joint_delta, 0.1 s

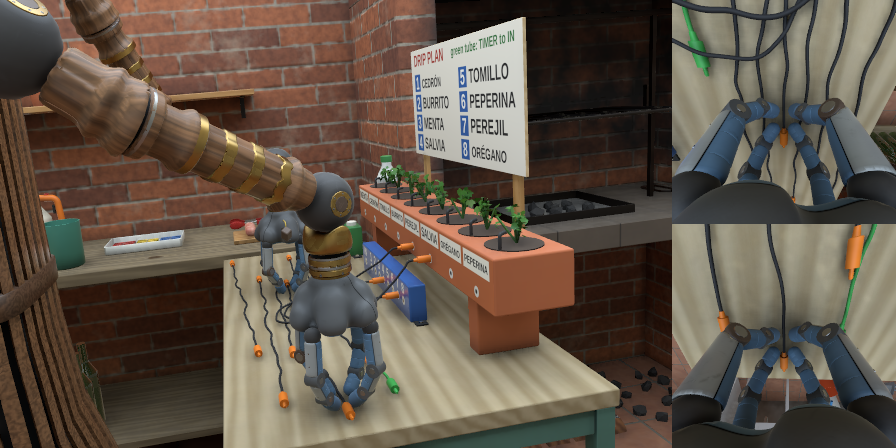R joints 79 58 -122 88 55 -61 70, 517 -464 18, 0 0 -100, 74 -68 0, 25, tips 0 -22 179, 23 0 179, 0 22 179, -22 0 179. L joints 59 36 -114 96 33 -81 100, 494 115 18, 0 0 -100, -70 -71 1, 25, tips 0 23 179, 23 0 179, 0 -22 178, -22 0 179. Torso joints 645. Base. Camera 402 -1271 434, 15 97 -20, 98 -17 -9

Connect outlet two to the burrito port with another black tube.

R499499499496500501499494t500505500i495500500m500495500r505500500 L498499500496499502499494t500495500i495500500m500504500r505500500 T499 B500500500
